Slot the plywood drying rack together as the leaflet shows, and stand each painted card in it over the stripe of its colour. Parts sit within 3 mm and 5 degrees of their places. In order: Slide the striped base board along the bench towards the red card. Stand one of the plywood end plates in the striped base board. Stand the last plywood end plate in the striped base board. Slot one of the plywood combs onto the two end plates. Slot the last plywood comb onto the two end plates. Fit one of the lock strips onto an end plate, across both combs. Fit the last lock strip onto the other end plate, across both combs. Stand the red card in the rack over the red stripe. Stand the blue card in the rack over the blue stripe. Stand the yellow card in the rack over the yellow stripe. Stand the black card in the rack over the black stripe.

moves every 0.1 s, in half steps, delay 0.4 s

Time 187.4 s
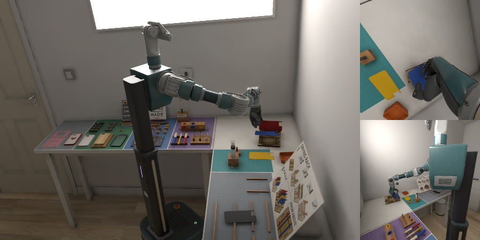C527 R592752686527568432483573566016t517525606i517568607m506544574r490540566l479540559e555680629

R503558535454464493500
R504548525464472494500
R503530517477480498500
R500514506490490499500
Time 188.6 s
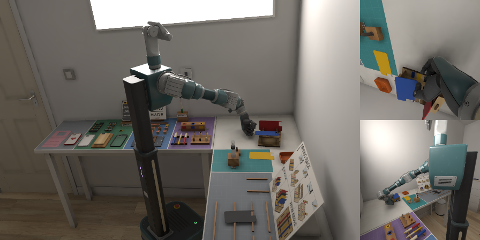C527 R591765698564521426473596504015t517526606i517568608m506543575r490540566l479540559e547691668

hold
hold
R497500500
hold
R497500500
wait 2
R501498496t500505500i500495500
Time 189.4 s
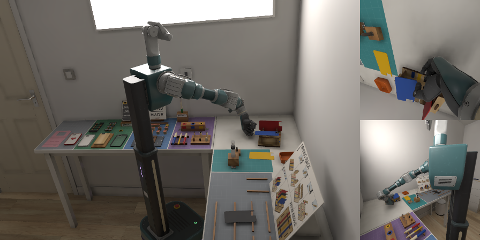C527 R591765698564521426473596504015t517526606i517568608m506543575r490540566l479540559e547691668

R504498490
R512496481500498497500i501495500
R516494477500496497500i501495500
R515494478i501495500
R509496484501498499500t500502500i500495500
Rt500503500i500495500
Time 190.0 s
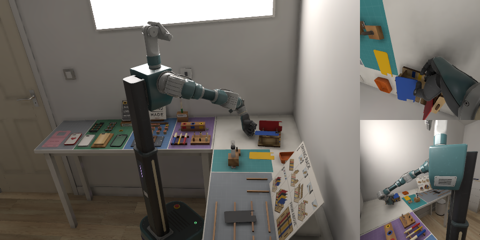C527 R592765696564521426473596504009t517530607i518564608m506543575r490540566l479540559e548691668

Rt500504500i500495500
Rt501504500i501494500
Rt501503500i501495500
Rt500503500
